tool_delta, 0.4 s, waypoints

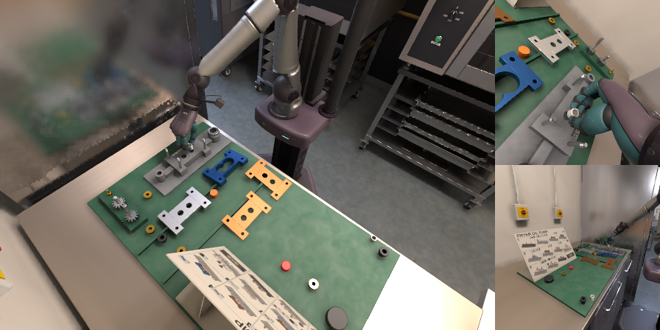R -193 730 648, 0 100 0, -51 0 -86, 10, tips 15 35 124, 24 61 125, 6 60 125, -10 43 56, -22 42 51. Base. Camera 817, 2 79 61, 100 -2 0

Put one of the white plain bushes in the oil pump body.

R501500501500500500490t501509497i499496499m500496499r500500500l501499501 B500500500
